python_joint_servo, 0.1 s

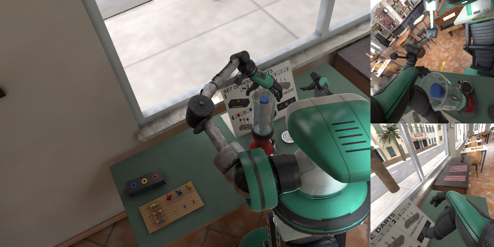R joints 13 29 -22 115 -11 -73 113, 554 -225 1127, 70 32 -64, 42 -91 0, 63, tips 15 8 124, 24 85 126, 7 86 125, -10 40 66, -22 39 59. L joints 103 26 -106 73 140 -75 -81, 468 27 1213, 1 0 -100, 49 87 0, 96, tips 15 21 118, 21 -115 118, 4 -116 120, -12 -117 116, -28 -113 96. Torso joints 460. Base. Camera -445 357 2325, 61 2 -79, -16 -97 -15
right.servo_j([0.220, 0.500, -0.379, 2.007, -0.194, -1.278, 1.966])
right.gripper.move(0.063)
right.move_thumb(0.015, 0.008, 0.124)
right.move_index(0.024, 0.085, 0.126)
right.move_middle(0.007, 0.086, 0.125)
right.move_ring(-0.010, 0.040, 0.066)
right.move_little(-0.022, 0.039, 0.059)
left.servo_j([1.793, 0.449, -1.845, 1.281, 2.452, -1.316, -1.418])
left.gripper.move(0.096)
left.move_thumb(0.015, 0.021, 0.118)
left.move_index(0.021, -0.115, 0.118)
left.move_middle(0.004, -0.116, 0.120)
left.move_ring(-0.012, -0.117, 0.116)
left.move_little(-0.028, -0.113, 0.096)
torso.move(0.460)
base.move(0.000, 0.000, 0.000)

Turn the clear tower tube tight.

right.servo_j([0.217, 0.500, -0.379, 2.005, -0.196, -1.274, 1.969])
right.move_little(-0.021, 0.040, 0.059)
left.servo_j([1.899, 0.597, -1.947, 1.550, 2.370, -0.948, -0.952])
left.move_thumb(0.015, 0.021, 0.117)
left.move_ring(-0.012, -0.116, 0.116)
left.move_little(-0.028, -0.114, 0.095)
torso.move(0.461)
